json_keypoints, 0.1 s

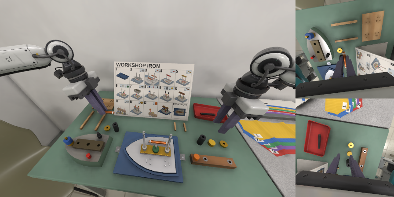R 434 -254 102, 1 0 -100, -100 -1 -1, 38. L 447 255 114, 1 -24 -97, 100 1 1, 11. Base. Camera 155 11 444, 77 9 -63, 12 -99 0
{"right": {"points": [433.0, -254.3, 222.4, 463.2, -254.2, 102.7, 405.6, -254.8, 102.1]}, "left": {"points": [445.9, 283.8, 230.1, 462.5, 255.5, 113.7, 432.0, 255.2, 113.4]}, "base": [0.0, 0.0, 0.000]}

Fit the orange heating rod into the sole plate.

{"right": {"points": [410.8, -248.9, 186.8, 439.6, -248.3, 66.8, 382.0, -248.9, 66.8]}, "left": {"points": [407.9, 248.4, 230.1, 418.2, 219.4, 113.6, 398.2, 219.2, 113.6]}}
